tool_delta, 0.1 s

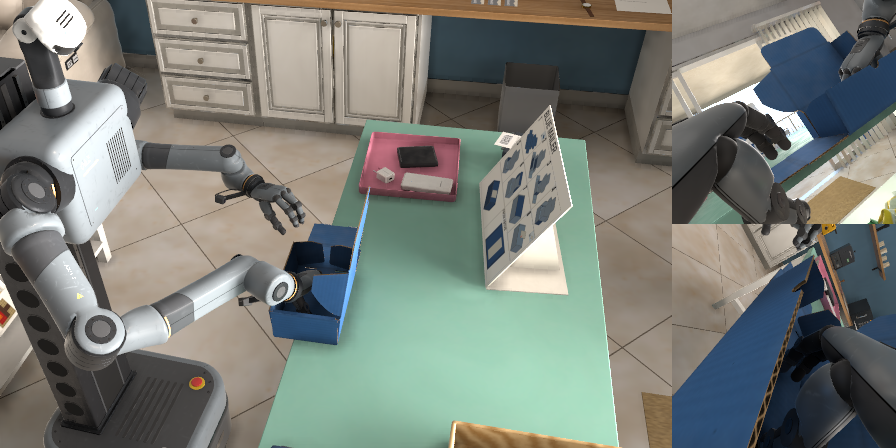R -61 1185 1130, 43 90 -4, 23 -7 97, 65, tips 13 5 123, 27 87 124, 6 88 124, -13 41 66. L -142 1181 1423, 52 70 -50, -60 71 38, 57, tips 17 -11 123, 27 -84 125, 6 -84 124, -13 -40 66. Base. Camera 1985, -1 64 77, 100 2 0

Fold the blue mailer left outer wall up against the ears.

R509495519501502499499t503502501i500501500m500500500r500500499 L517535536508489505503t500502500i500500500m500500500r500500500 B500500500
